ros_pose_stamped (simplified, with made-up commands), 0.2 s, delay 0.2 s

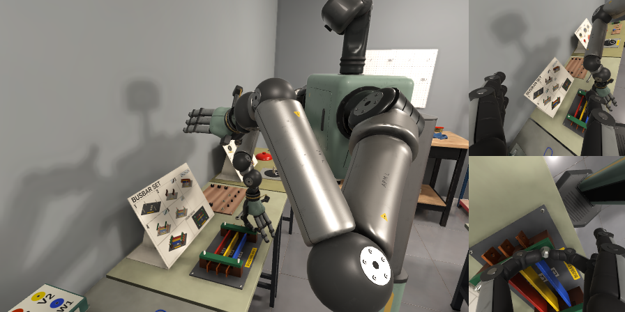R 286 -207 900, -6 4 -100, -72 70 7, 10, tips 0 -17 129, 23 81 144, 0 11 129, -23 83 144. L 433 47 1381, 37 -85 -37, -88 -21 -42, 126, tips 0 76 145, 23 -74 147, 0 -74 147, -23 -74 147. Base. Camera 395 782 1548, -2 -95 -31, -100 2 1
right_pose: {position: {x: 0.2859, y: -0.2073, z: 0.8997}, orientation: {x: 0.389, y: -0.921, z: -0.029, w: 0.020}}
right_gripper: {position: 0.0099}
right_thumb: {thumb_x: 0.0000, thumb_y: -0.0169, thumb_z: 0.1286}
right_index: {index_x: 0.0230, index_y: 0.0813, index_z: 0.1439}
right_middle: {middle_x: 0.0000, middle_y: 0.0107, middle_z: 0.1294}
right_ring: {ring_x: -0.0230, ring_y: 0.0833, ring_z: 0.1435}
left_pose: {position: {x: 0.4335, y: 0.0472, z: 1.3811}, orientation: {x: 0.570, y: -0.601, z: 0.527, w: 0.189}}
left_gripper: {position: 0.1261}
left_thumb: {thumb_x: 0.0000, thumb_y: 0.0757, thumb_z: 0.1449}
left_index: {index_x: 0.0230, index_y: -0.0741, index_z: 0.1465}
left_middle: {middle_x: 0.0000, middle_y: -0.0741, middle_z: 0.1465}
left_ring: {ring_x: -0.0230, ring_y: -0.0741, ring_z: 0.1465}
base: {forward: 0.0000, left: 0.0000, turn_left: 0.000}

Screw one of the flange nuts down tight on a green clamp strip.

right_pose: {position: {x: 0.2843, y: -0.2067, z: 0.8985}, orientation: {x: -0.009, y: -1.000, z: -0.026, w: 0.009}}
right_gripper: {position: 0.0000}
right_thumb: {thumb_x: 0.0000, thumb_y: -0.0096, thumb_z: 0.1245}
right_index: {index_x: 0.0230, index_y: 0.0798, index_z: 0.1446}
right_middle: {middle_x: 0.0000, middle_y: 0.0013, middle_z: 0.1245}
right_ring: {ring_x: -0.0230, ring_y: 0.0879, ring_z: 0.1395}
left_pose: {position: {x: 0.4337, y: 0.0472, z: 1.3811}, orientation: {x: 0.570, y: -0.601, z: 0.528, w: 0.189}}
